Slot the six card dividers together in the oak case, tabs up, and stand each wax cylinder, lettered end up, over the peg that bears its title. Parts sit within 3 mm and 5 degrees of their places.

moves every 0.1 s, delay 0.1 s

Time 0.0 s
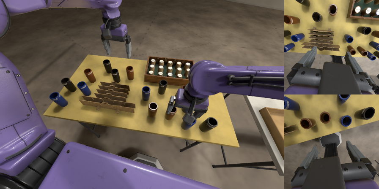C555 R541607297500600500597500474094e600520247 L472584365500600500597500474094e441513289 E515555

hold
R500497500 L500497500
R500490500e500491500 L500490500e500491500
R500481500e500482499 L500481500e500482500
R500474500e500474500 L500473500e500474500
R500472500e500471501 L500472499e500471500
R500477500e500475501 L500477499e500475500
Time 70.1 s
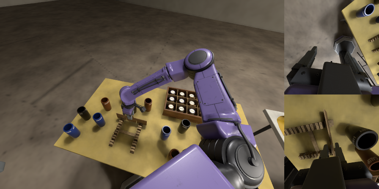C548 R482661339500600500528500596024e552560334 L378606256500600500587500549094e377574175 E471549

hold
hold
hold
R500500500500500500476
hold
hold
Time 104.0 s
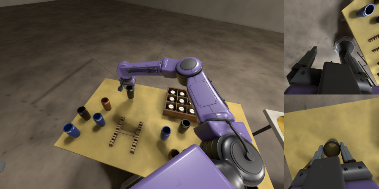C548 R483644388504596528598501482054e552567336 L378606256500600500587500549094e377574175 E471549

R571482486499487499500
R572483485499487499500
R572484485500487500500
R573484485500486500500
R572485485500486500500
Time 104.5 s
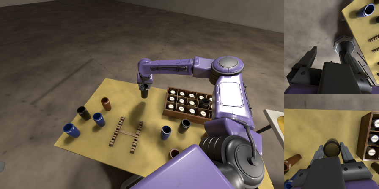C548 R508638384500596528600501497054e577564331 L378606256500600500587500549094e377574175 E471549

R572485486499485499500
R572486486499485499500
R572486486499485499500
R572486485500486499500
R572486485500486500500
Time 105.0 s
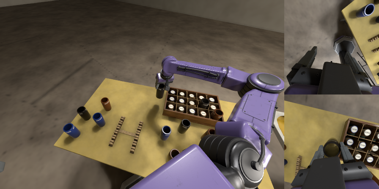C548 R537631378494596527598501518054e607573311 L378606256500600500587500549094e377574175 E471549

R572486485500486500500
R573486486500486499500e531534445
R573486486500486499500
R574487486500487499500
R574489485499488499500
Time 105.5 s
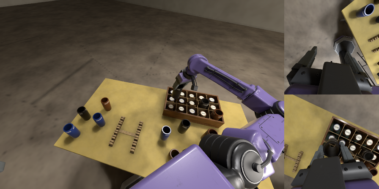C548 R564626373489596527593501536054e618587291 L378606256500600500587500549094e377574175 E471549

R574491485499488499500
R568495486499490499500
R556501489500491499500
R540504492
R523504495
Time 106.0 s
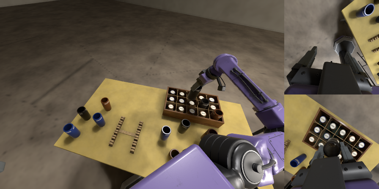C548 R588624368486596525588501548054e621594278 L378606256500600500587500549094e377574175 E471549

hold
R505501499
hold
hold
hold
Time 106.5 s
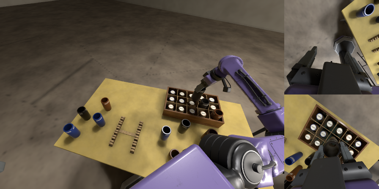C548 R591625368486596524587500549054e621595277 L378606256500600500587500549094e377574175 E471549

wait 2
R499511501
R499523501
R499537501e498511495
R499545501e497514494
R499548500
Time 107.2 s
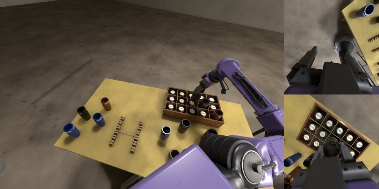C548 R591632368486596524587500548054e621597276 L378606256500600500587500548094e377574175 E471549

R499547500
R500543499
R500538499
R500531499
R500523500
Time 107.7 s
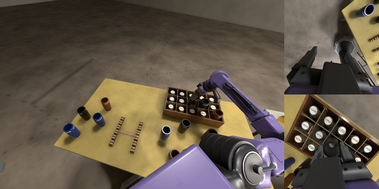C548 R590649368486596524587500549054e620601274 L378606256500600500587500549094e377574175 E471549

R500514500
hold
hold
hold
hold
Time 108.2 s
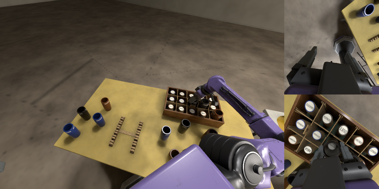C548 R590654368486596524587500549054e620601274 L378606256500600500587500549094e377574175 E471549

R500501500500500500518
hold
hold
hold
R500493500
R500481500e500499501
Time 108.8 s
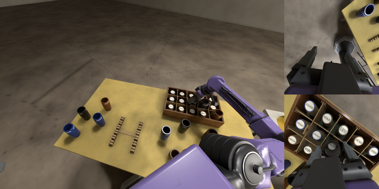C548 R591654368486596524587500548072e620601274 L378606256500600500587500549094e377574175 E471549

R492469498e501496503
R477462495499500500500e502492506
R459465491e502488511
R443474488e501486516
R433485486498499499500e500484522
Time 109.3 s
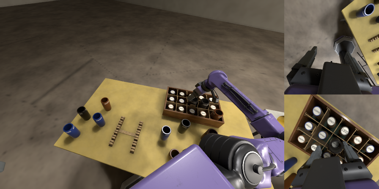C548 R583643367486596524588500548072e620598276 L378606256500600500587500549094e377574175 E471549

R428493485
R426497484498499499500
R425499484
R424501484498500500500
R424502484498500500500
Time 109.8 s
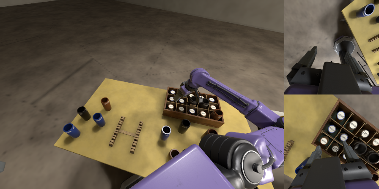C548 R556640361488597522587500549072e619590289 L378606256500600500587500549094e377574175 E471549

R424502483498500500500
R425502483498500499500
R425502483
R425502484498499499500
R424502484498499500500
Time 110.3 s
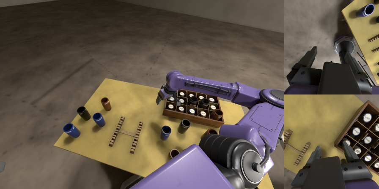C548 R528641355489597520587499549072e607574311 L378606256500600500587500549094e377574175 E471549

R424502484498499500500
R424502484498500500500e431466544
R424502484498500500500e426473538
R424502484498500500500e424480532
R423502484e422483525
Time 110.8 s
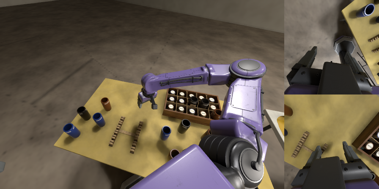C548 R500641350491598517587499549072e580561328 L378606256500600500587500549094e377574175 E471549

R423501484498499500500e422489519
R423501484498499500500e422493513
R423501483e423498507
R423502483498500500500e424503502
R423502484e424505496
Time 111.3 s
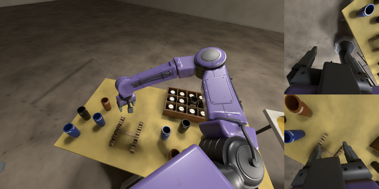C548 R471642344492599515587499549072e551558334 L378606256500600500587500549094e377574175 E471549

R423503484498500501500e426511492
R423504484e428514487
R424506485499500501500e430518482
R431509486499499500500e436521479
R443512488
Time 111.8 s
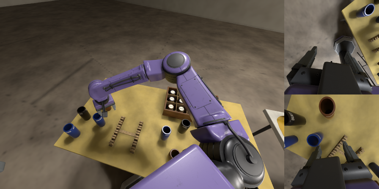C548 R443644338493599513587500549072e523563329 L378606256500600500587500549094e377574175 E471549

R460512491
R477508496500500501500
R489504499
hold
hold
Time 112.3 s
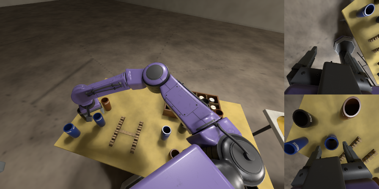C548 R430648335494599512587500549072e513567325 L378606256500600500587500549094e377574175 E471549

hold
hold
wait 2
R500506502
R499513504
R499520503
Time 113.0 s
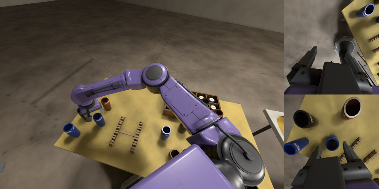C548 R429649335493599512587500549072e513568325 L378606256500600500587500549094e377574175 E471549

R499522502
R500520501500500501500
R500517500e500512501
R501512500
hold
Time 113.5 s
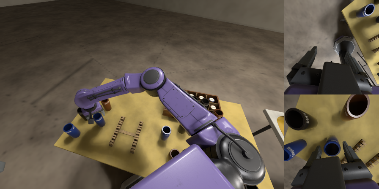C548 R429656336493599512587501549072e512572324 L378606256500600500587500548094e377574175 E471549

hold
hold
hold
R500499500500500500477
hold
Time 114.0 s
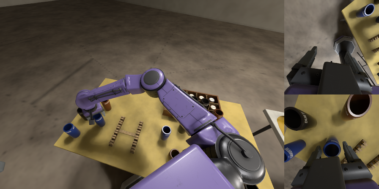C548 R429657336492599512587501549069e512573325 L378606256500600500587500549094e377574175 E471549

hold
hold
R501498500500500500493
R503488501500500500504
R509476502
R526468507
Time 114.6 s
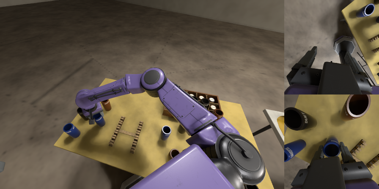C548 R430654336492599512587501549053e513571325 L378606256500600500587500549094e377574175 E471549

R544466511e546471519
R561470516e560471522
R570474517e568475520
R575478518e572479516
R576482518e574483511
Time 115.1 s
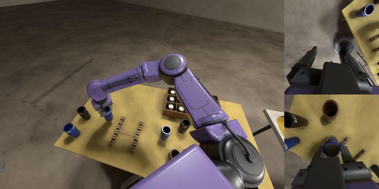C548 R450643341492599512587501549053e534560332 L378606256500600500587500549094e377574175 E471549

R576484518e575488506
R577485518e575491500
R577486519500501499500e576496495
R578486519e576501490
R577486519e575505485
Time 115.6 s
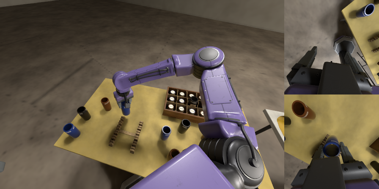C548 R479637349492599512587501549053e563557333 L378606256500600500587500549094e377574175 E471549

R577487518e573510480
R577487518
R577487518
R577486519
R577487519
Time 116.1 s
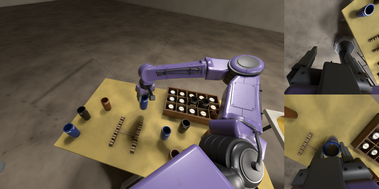C548 R508632356492599513587501549053e591562323 L378606256500600500587500549094e377574175 E471549

R577487519
R577487519
R577487518
R577487518
R578488519
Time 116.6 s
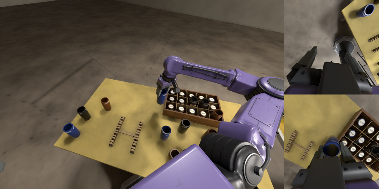C548 R537627363492599513587501549053e610575308 L378606256500600500587500549094e377574175 E471549

R578489519
R578491519500500498500
R576494518
R566499516e509517479
R553504512
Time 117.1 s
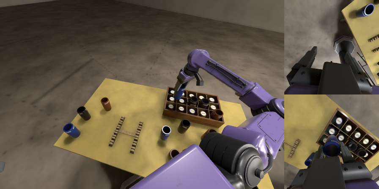C548 R565623370492599513587500549053e616586296 L378606256500600500587500549094e377574175 E471549

R535506508
hold
hold
hold
hold
